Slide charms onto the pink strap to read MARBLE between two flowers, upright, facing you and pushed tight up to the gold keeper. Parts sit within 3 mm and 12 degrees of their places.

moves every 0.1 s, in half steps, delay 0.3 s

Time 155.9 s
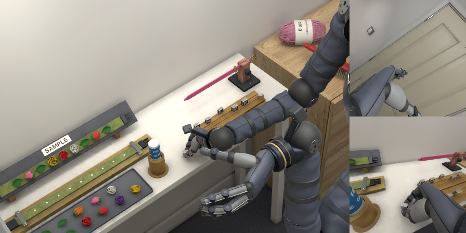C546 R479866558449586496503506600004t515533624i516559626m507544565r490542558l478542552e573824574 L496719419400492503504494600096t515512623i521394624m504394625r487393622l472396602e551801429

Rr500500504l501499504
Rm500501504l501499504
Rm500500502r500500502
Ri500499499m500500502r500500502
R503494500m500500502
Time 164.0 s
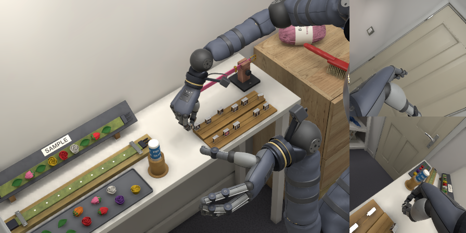C546 R483849574500600501427500431000t515538624i517558625m507544563r490541557l478541551e567790636 L496719419400492503504494600096t515512623i521394624m504394625r487393622l472396602e551801429

R489498531502582499500
R485500522500582500500
R482500519500582500500
R481500521502582499500
R481502521502582499500
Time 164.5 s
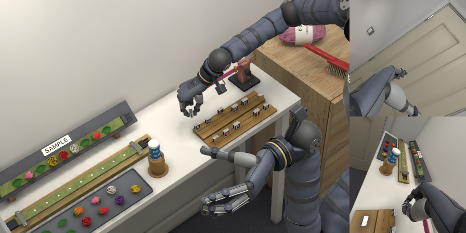C546 R483848585500600500400500499000t516538624i517558625m507545563r490543556l478541551e571797634 L496719419400492503504494600096t515512623i521394624m504394625r487393622l472396602e551801429

R482502519502582499500e456522438
R479502525502570499500
R475502533500550497500
R477504536500530497500
R485504535500514500500
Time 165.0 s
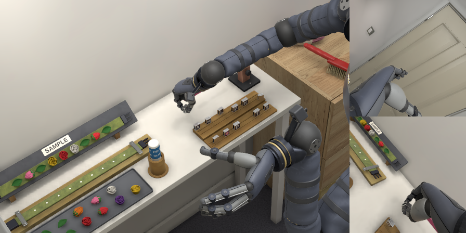C546 R478848591499600500426499567000t516538624i517558625m507545563r490543556l478541551e563804620 L496719419400492503504494600096t515512623i521394624m504394625r487393622l472396602e551801429

R491502525
R499500511
hold
hold
hold
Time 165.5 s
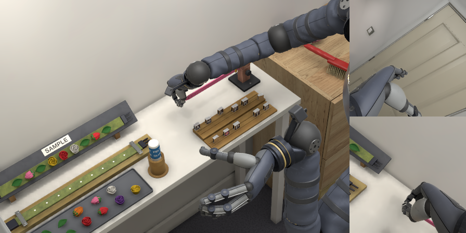C546 R474849599500600500441500580000t516538624i517558625m507545563r490543556l478541551e560804618 L496719419400492503504494600096t515512623i521394624m504394625r487393622l472396602e551801429

R500500500
hold
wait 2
R503500498508504501500
R508500494517506502500
R510500497514506502500
